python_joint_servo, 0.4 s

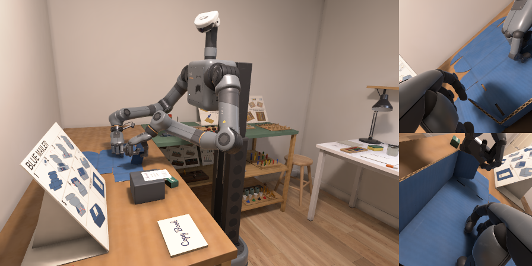R joints 21 38 -35 96 70 -67 -52, 507 -128 0, 1 -2 -100, 10 99 -2, 25, tips 17 18 107, 26 74 107, 6 44 74, -13 40 66. L joints 5 34 -54 122 -13 -74 62, 445 73 59, 9 0 -100, -99 5 -9, 22, tips 17 -20 107, 26 -73 109, 6 -44 75, -13 -40 67. Torso joints 747. Base. Camera 551 1112 452, -37 -89 -25, -93 37 4
right.servo_j([0.365, 0.664, -0.617, 1.684, 1.230, -1.164, -0.908])
right.gripper.move(0.025)
right.move_thumb(0.017, 0.018, 0.107)
right.move_index(0.026, 0.074, 0.107)
right.move_middle(0.006, 0.044, 0.074)
right.move_ring(-0.013, 0.040, 0.066)
left.servo_j([0.086, 0.595, -0.939, 2.132, -0.226, -1.297, 1.080])
left.gripper.move(0.022)
left.move_thumb(0.017, -0.020, 0.107)
left.move_index(0.026, -0.073, 0.109)
left.move_middle(0.006, -0.044, 0.075)
left.move_ring(-0.013, -0.040, 0.067)
torso.move(0.747)
base.move(0.000, 0.000, 0.000)

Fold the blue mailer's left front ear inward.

right.servo_j([0.359, 0.645, -0.627, 1.635, 1.241, -1.140, -0.948])
right.gripper.move(0.028)
right.move_thumb(0.017, 0.016, 0.107)
right.move_index(0.026, 0.077, 0.109)
right.move_middle(0.006, 0.044, 0.073)
right.move_ring(-0.013, 0.040, 0.065)
left.servo_j([0.069, 0.558, -1.010, 2.148, -0.299, -1.351, 1.110])
left.move_thumb(0.017, -0.020, 0.108)
